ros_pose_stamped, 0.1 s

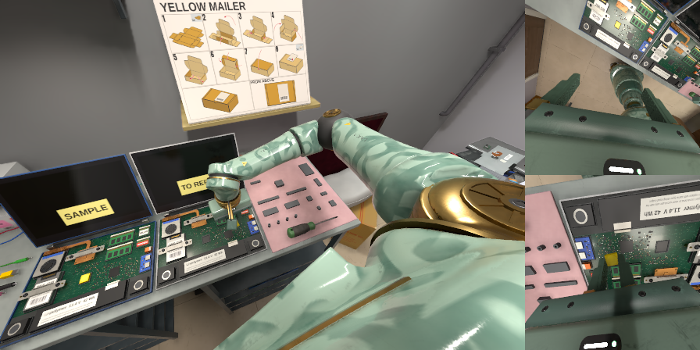R 399 -143 66, -1 -1 -100, 16 99 -1, 20. L 402 284 379, 0 0 -100, 0 -100 0, 110. Base. Head -36 46. Camera 112 -47 586, 56 -41 -72, -59 -81 0
right_pose: {position: {x: 0.3994, y: -0.1430, z: 0.0658}, orientation: {x: -0.082, y: -0.997, z: 0.004, w: 0.004}}
right_gripper: {position: 0.0200}
left_pose: {position: {x: 0.4015, y: 0.2840, z: 0.3791}, orientation: {x: -1.000, y: -0.001, z: 0.000, w: 0.001}}
left_gripper: {position: 0.1100}
base: {forward: 0.0000, left: 0.0000, turn_left: 0.000}
head: {pan: -0.627, tilt: 0.803}

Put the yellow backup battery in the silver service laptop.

right_pose: {position: {x: 0.4170, y: -0.0877, z: 0.0633}, orientation: {x: -0.117, y: -0.993, z: 0.002, w: 0.000}}
right_gripper: {position: 0.0099}
left_pose: {position: {x: 0.4014, y: 0.2842, z: 0.3790}, orientation: {x: -1.000, y: -0.001, z: 0.000, w: 0.000}}
head: {pan: -0.624, tilt: 0.803}
